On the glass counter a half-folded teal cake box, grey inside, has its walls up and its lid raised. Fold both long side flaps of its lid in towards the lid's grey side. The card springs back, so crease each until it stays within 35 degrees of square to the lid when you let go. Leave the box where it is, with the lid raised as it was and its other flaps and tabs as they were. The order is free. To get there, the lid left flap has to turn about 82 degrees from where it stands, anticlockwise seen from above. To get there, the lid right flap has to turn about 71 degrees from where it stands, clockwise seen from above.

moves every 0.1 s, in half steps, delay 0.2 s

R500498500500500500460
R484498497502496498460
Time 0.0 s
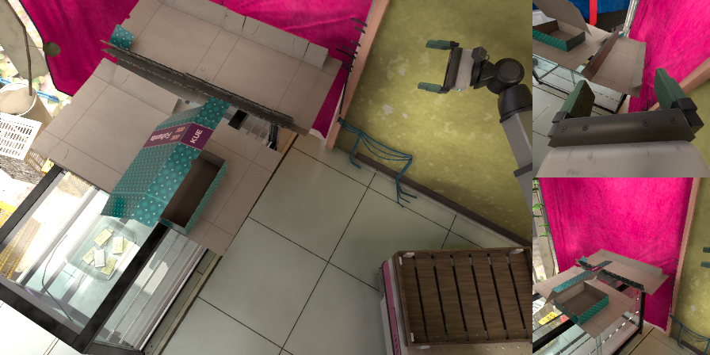C567 R606742427403511523516457589094e661740393

R457500493503492497460
R427502488505488495480
R407504486508484493500
R395506483508480493500
R391506483508480493500
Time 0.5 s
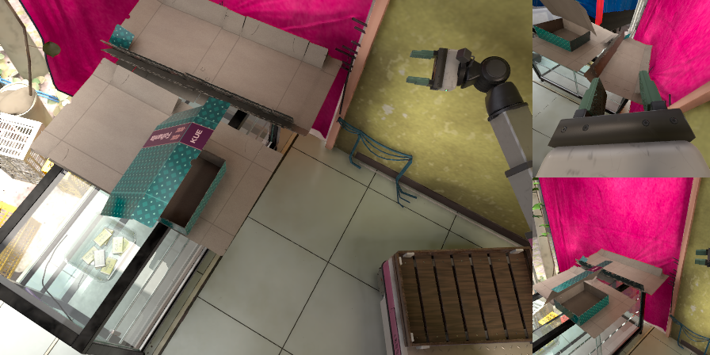C567 R595742425402513517509454588039e653739394

R393508485508482492500
R395512485508482493500
R394514487506482493500
R394514487506482493500
R394514487505482495500
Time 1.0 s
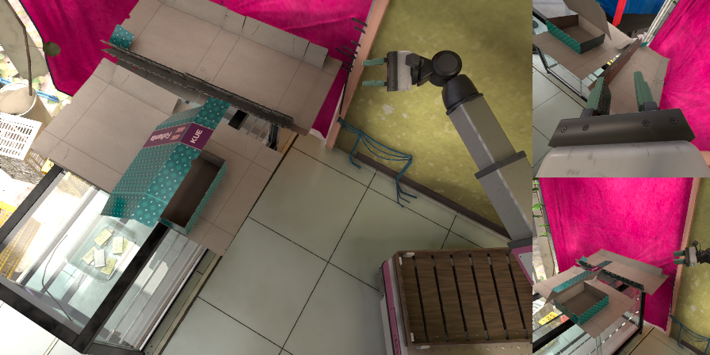C567 R566745421402519500490447585038e628739398

R394516487505482495500
R394516489505484495500
R396516490505484495500
R396516490505484495500
R395516492507484495500
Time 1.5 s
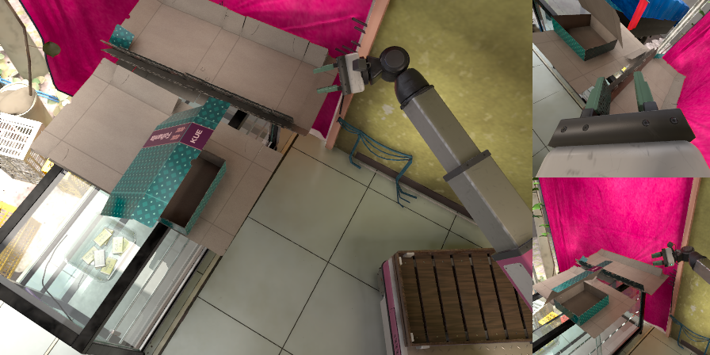C567 R536750417404525486474444579038e600740403

R395516492507484495500
R396516490505484495500
R395516492505486497500
R395514492505486497500
R404512491505486497500
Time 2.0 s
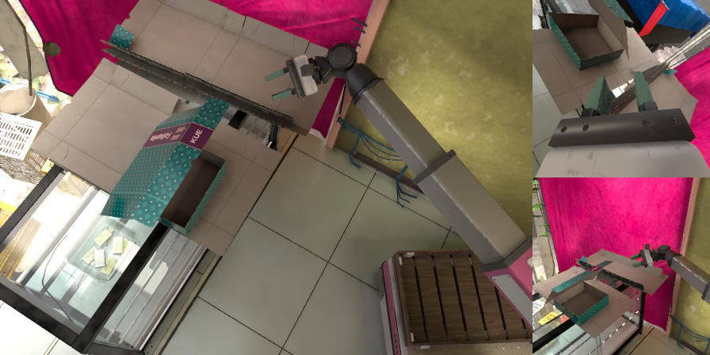C567 R507755414408530474460442571038e571742408

R414510492505488497500
R432506493505490497500
R450502495504494499500
R472500498502496500500
hold
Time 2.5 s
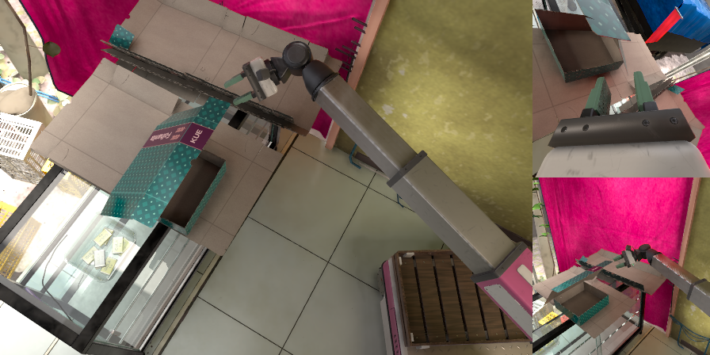C567 R484759412413534465451440563038e546744411

hold
hold
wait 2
R503494503
hold
hold
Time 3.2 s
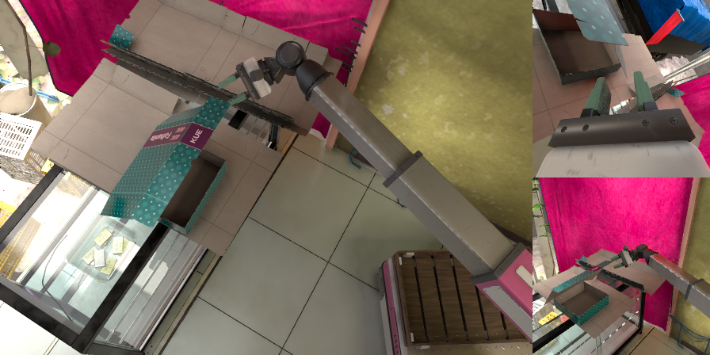C567 R482759412413534464451439562038e542744411

hold
R474508486
R448518474
R433524471
R438524474
R455516480
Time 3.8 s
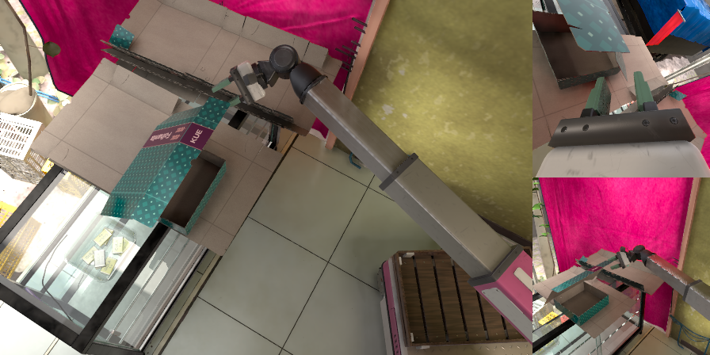C567 R476761409413534464451439562038e537746409

R477508491
R493500496
hold
R502496500500500500462
hold
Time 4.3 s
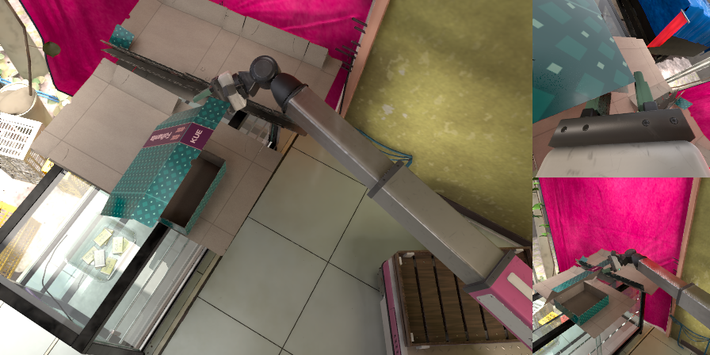C567 R466766405413534464451439562038e527750406

hold
hold
hold
R502496500
hold
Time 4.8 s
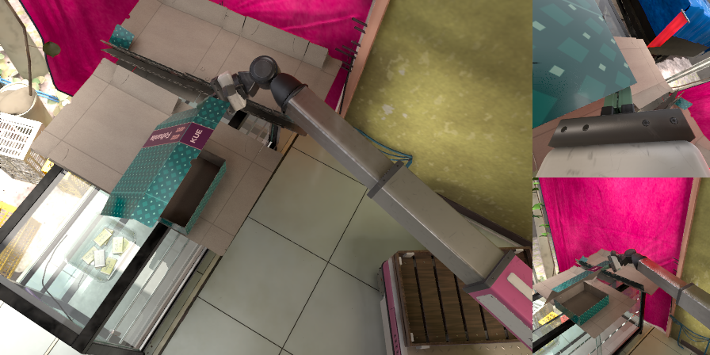C567 R466765405413534464450440562000e527749406

hold
R505500497491510504500
R508504493484522507500
R511506488479528510500
R509506488479530512500
R507506487477530511500
R507506487477528511500
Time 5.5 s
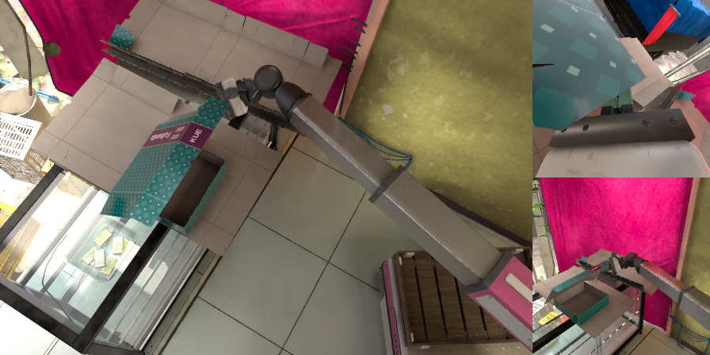C567 R466766404409529471459443571000e531754400

R507504487477528511500
R505502485477530511500
R504502482477530511500
R501504484477530511500
R501502486477530511500
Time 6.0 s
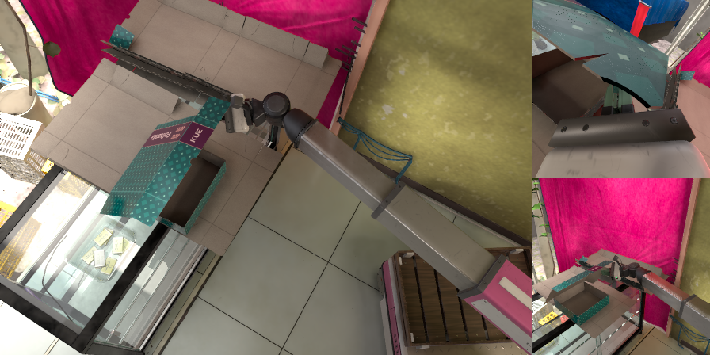C567 R468769400401515493487457589000e536762386

R499502484477530511500
R499500484477528511500
R499500484477528511500
R498498483477530511500
R497498485479530512500
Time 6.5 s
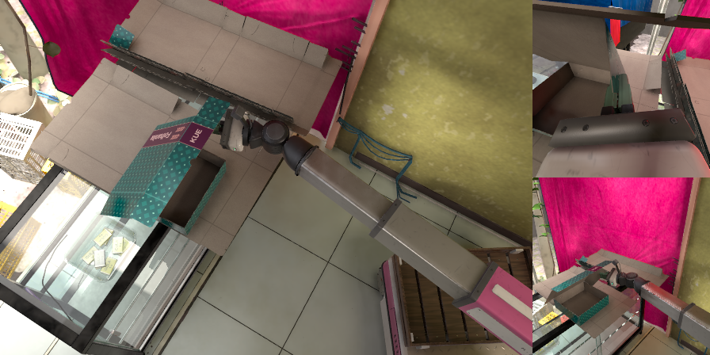C567 R468770395402506521520479596000e535767370

R497498487481524510500
R498498491486516507500
R502496502500498500500
R506496510514480493500
R507494516521472490500
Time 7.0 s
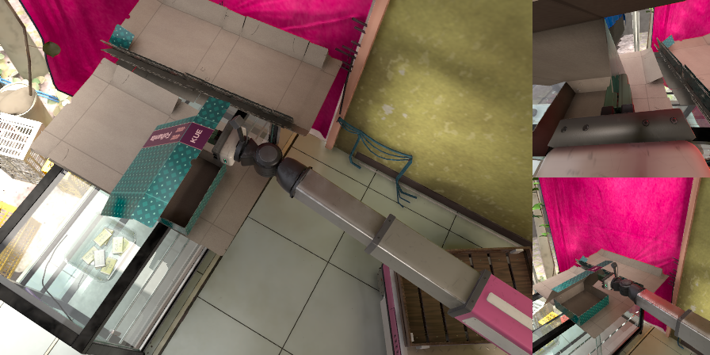C567 R467771392409503542542497591000e532768357

R507494516521472490538
R504496509513482495500
R503496505
hold
R502496500
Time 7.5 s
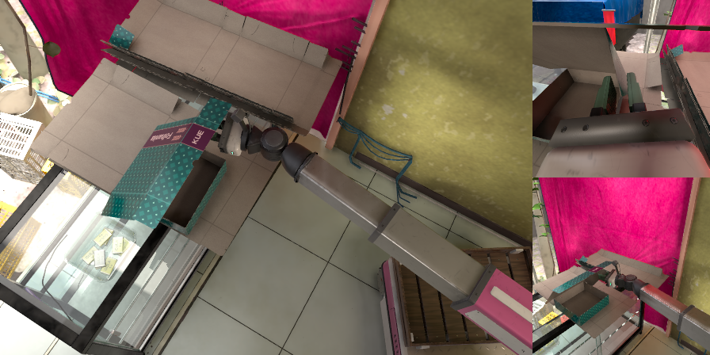C567 R467770394403505526525483595020e535767368

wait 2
R502496500
hold
R515496499
R540496494500502500500
R568494486500506500500
R588492480498510502500
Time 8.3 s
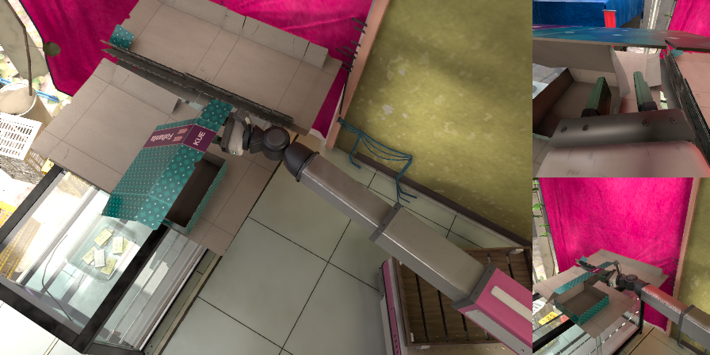C567 R470770394403504525524482596038e536767368

R578490478490516506500
R546492475483522511500
R513494468481526512500
R494494462479528512500
R485496456477528513500
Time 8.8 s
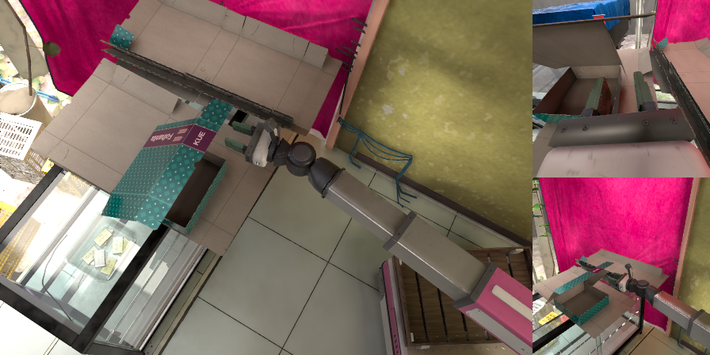C567 R486769388408502538538492592038e551767357

R477496448477526513500
R472498443477524513500
R467498436477524513500
R462498428475524513500
R460500422475524513500
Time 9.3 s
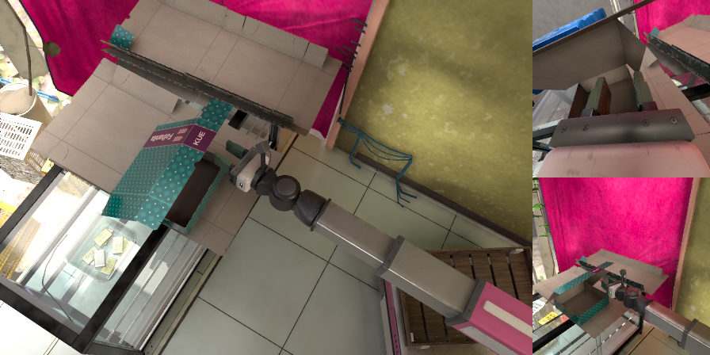C567 R480769375419503559559516579038e543767336

R459500415475524513500
R456498411475524513500
R454498410477524511500
R454498410477522509500
R454498410477522509500
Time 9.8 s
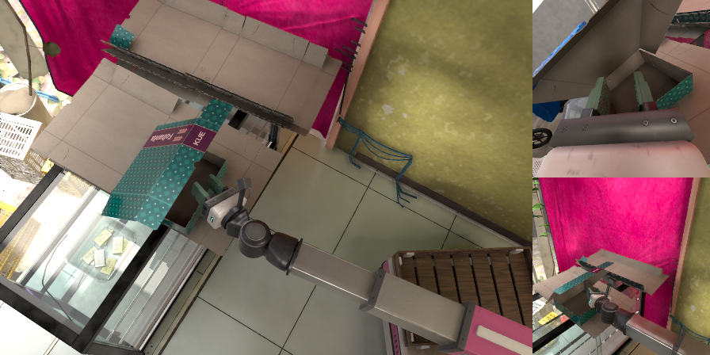C567 R469769352434510575571540558038e527764310

R452496410477524509500
R450492411477524509500
R449488415477526509500
R445486423477526509500
R441482432478528507500
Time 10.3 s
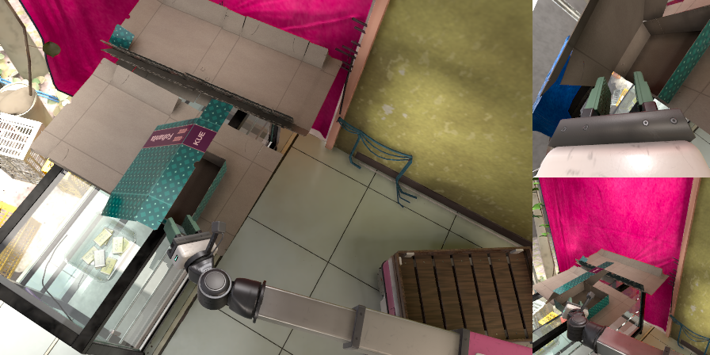C567 R456769328450521584577556531038e507759284

R442476446478530507500
R442470465480530508500
R446468486484528507500
R450468505487526505500
R460468516489522504500
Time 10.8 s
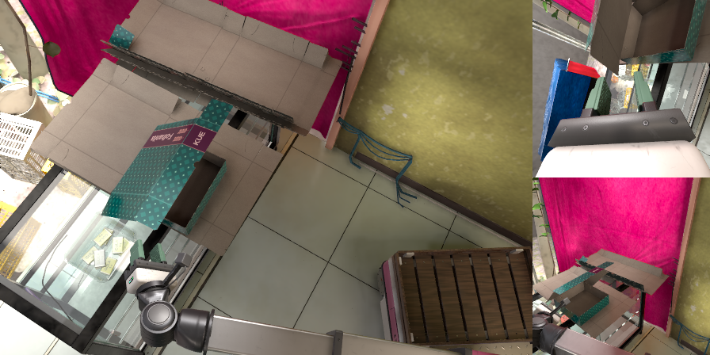C567 R442764313470534589577564501038e481748267

R471474520491518502500
R484482517496510501500
hold
hold
hold
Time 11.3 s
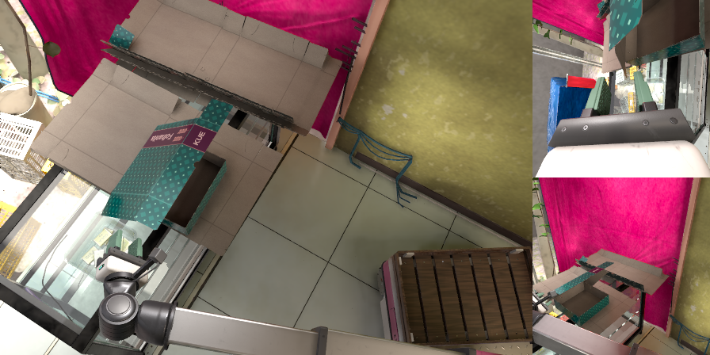C567 R431758316485542590573566481038e464739270

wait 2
R498508530
R496520558500502502500
R494526572
R494524566
R496516548
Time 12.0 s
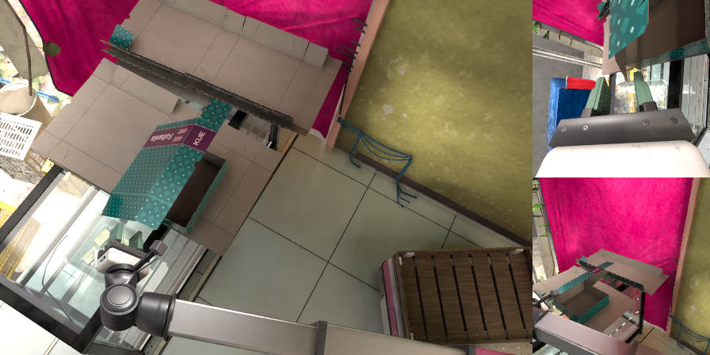C567 R431760322486541590573566481038e463741275

R498508528
hold
hold
R502496500500500500462
hold
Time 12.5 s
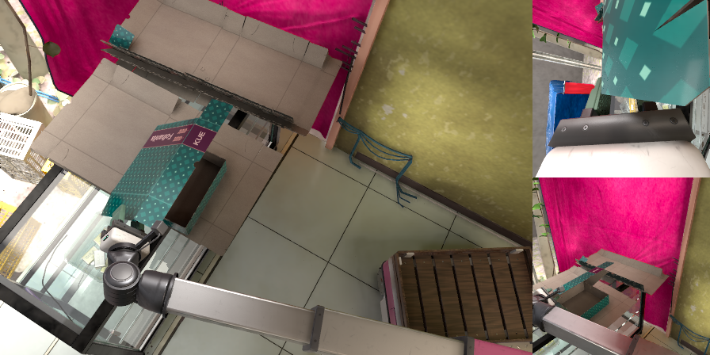C567 R429765333486542590572566481038e461746285

hold
R502496500
hold
hold
hold
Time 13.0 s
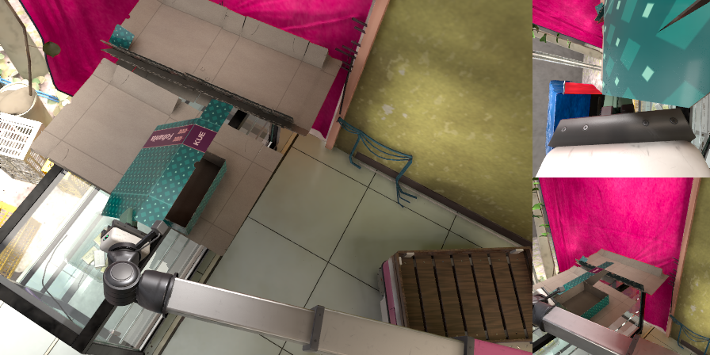C567 R429765333486541590572566481000e461746285

hold
R506500499507490495500
R509502498514480491500
R513504499519474490500
R512506501521474490500
R512506503521474488500
R512504503521472488500
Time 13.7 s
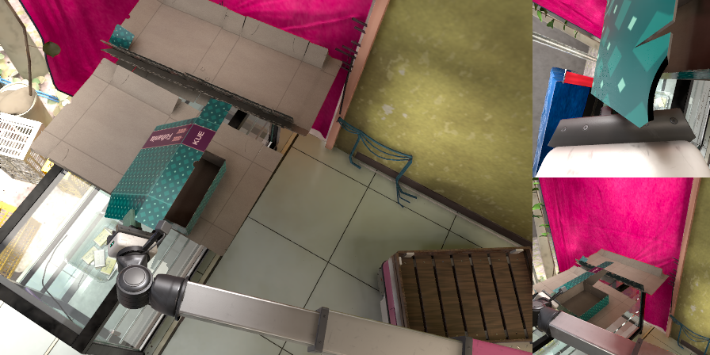C567 R431766332475533591578563499000e467750284

R513502505519472488500
R515502505519474488500
R513504507521474488500
R513504507521472488500
R513502507521472486500
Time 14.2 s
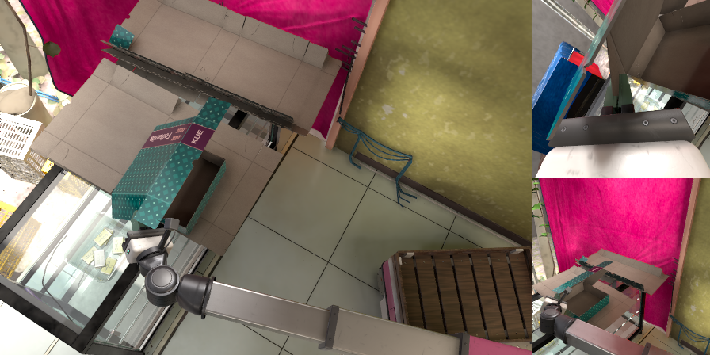C567 R434768333455519587580551530000e479757286

R513500507521474486500
R512500509519474488500
R512500511519472488500
R512500511521472488500
R514502511521474490500
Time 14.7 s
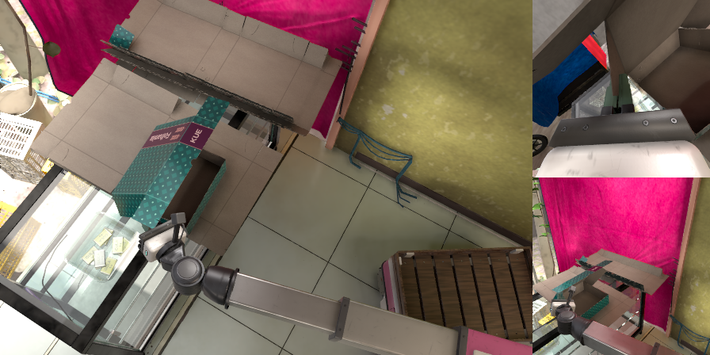C567 R437769335435510576574534559000e492763292

R514500513521474490500
R512500513521472488500
R511498515521472488500
R511498515521474490500
R510498512518478492500
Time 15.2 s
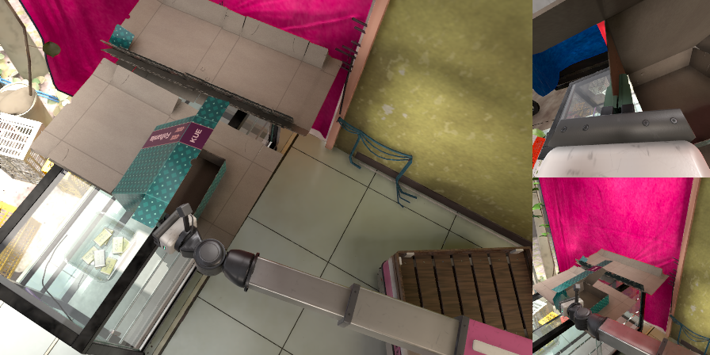C567 R439770338418504557557513581000e502767301

R506498510511484494500
R500496500498502500500
R496496491486520507500
R493496486479528510500
R492496488479528510538
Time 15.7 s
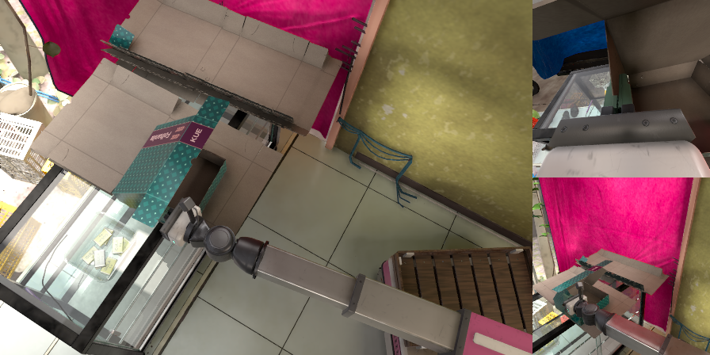C567 R440770339413503549549505587000e507768309

R497496493487518505500
R500496498495506503500
hold
R502496502
hold
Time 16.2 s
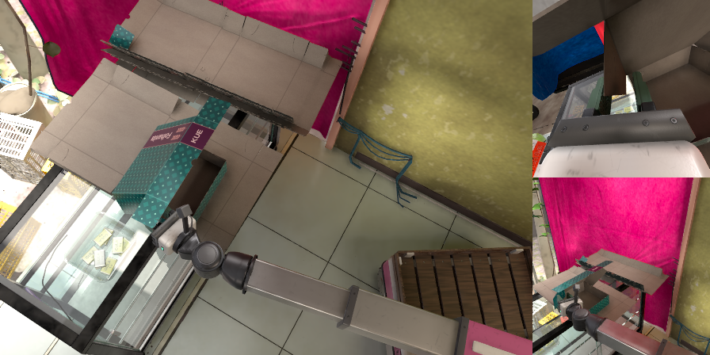C567 R439770337422504562562518576038e501767300

hold
R502496500
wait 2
R524494485500498500500
R547492463500498500540
R569484445500496500540
R579478439500496502540
R571476446502496502540
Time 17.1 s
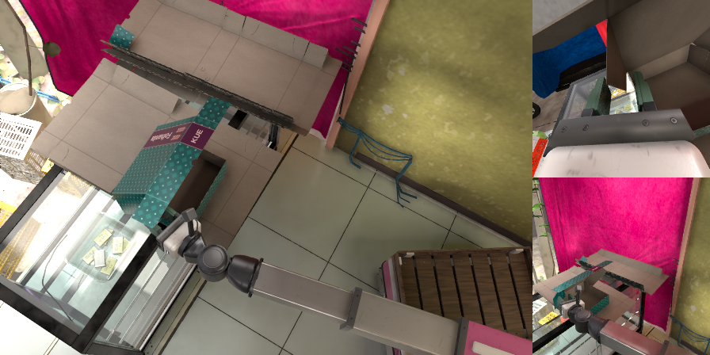C567 R442770335421504561561518577038e506766297

R552480458502498502523
R527486479
hold
hold
hold
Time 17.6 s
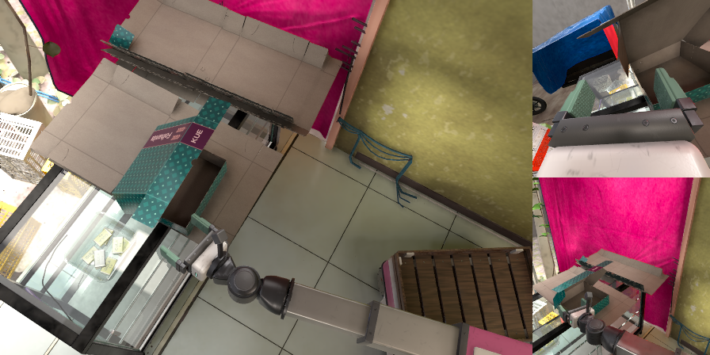C567 R459765321420503559559518579094e523763286

hold
hold
hold
hold
hold
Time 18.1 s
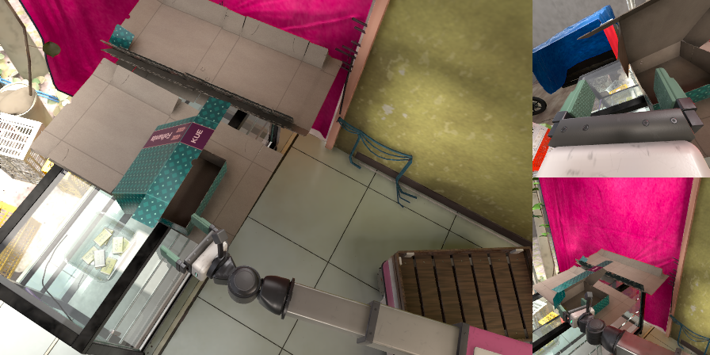C567 R459765321420503559559518579094e522763286

hold
hold
hold
hold
hold
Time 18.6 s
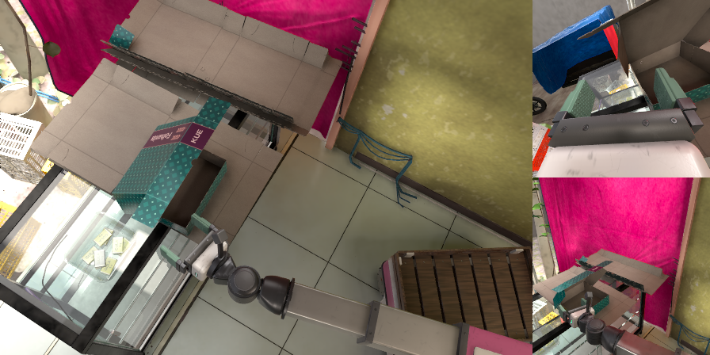C567 R459765321420503559559518579094e522763286

done
